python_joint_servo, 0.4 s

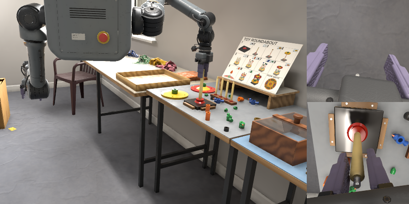R joints 116 5 106 124 60 12 -78, 248 -548 975, 0 0 -100, 63 -77 0, 30. L joints 7 4 23 93 4 -87 -28, 479 454 754, 21 11 -97, 1 -99 -11, 94. Torso joints 410. Base. Camera -1173 -177 1300, 94 -7 -32, -6 -100 4
right.servo_j([2.027, 0.094, 1.857, 2.163, 1.043, 0.201, -1.362])
right.gripper.move(0.030)
left.servo_j([0.114, 0.065, 0.409, 1.627, 0.074, -1.516, -0.487])
left.gripper.move(0.094)
torso.move(0.410)
base.move(0.000, 0.000, 0.000)

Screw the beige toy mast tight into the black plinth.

right.servo_j([2.001, 0.090, 1.839, 2.162, 1.080, 0.188, -1.718])
left.servo_j([0.114, 0.064, 0.410, 1.627, 0.074, -1.516, -0.488])
